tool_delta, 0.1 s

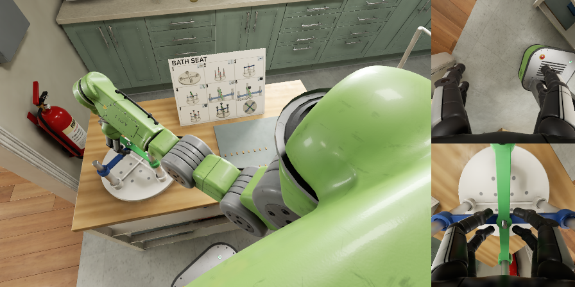R -307 631 403, 1 100 0, -56 0 -83, 34, tips 19 -25 146, 18 26 146, -18 25 146, -18 -25 147. L -442 899 -258, 0 100 0, 67 0 74, 126, tips 18 74 147, 18 -74 147, -18 -74 147, -18 74 147. Base. Head -40 57. Camera 1634, 0 84 54, 100 0 0

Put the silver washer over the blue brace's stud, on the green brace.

R500501477t500500500i500500500m500500500r500499499 L500500500500500500500 B500500500
